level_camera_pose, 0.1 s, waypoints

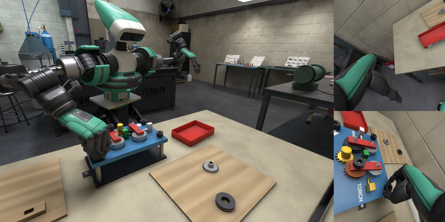R -187 281 379, 0 100 -1, 100 0 -9, 9, tips 16 30 124, 15 63 125, 7 45 63, -10 43 56, -22 42 51. L 134 131 1018, 1 100 0, -83 1 55, 96, tips 15 12 123, 21 -106 124, 4 -106 125, -13 -107 122, -28 -104 102. Base. Camera 383, 1 36 93, 100 -3 0
R453570345500600499600500491009t500500500i500500500m500500500r500500500l500500500 L533533504501600500417501555096t500500500i500500500m500500500r500500500l500500500 B500500500

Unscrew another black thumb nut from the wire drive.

R453570345500600499600500493011t500499500i500502500m500500501l501499501 L534533504500600500417500555096
